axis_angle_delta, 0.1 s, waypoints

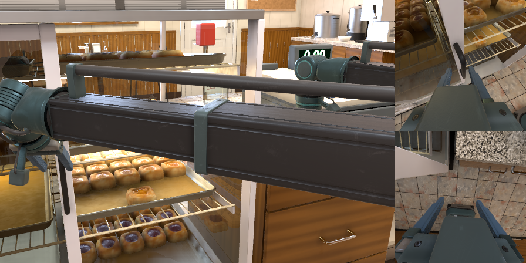R 761 60 931, 0 0 -100, 0 -100 0, 80. L 789 668 1000, 67 -22 -71, -31 -95 0, 42. Camera 12 671 1312, 88 -36 -31, -38 -92 0

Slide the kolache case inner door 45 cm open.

right position: 0.0 0.0 0.0; rotation: 0.53 -0.85 0.02 0.1
left position: -3.6 1.0 0.0; rotation: 0.23 0.79 -0.57 0.2
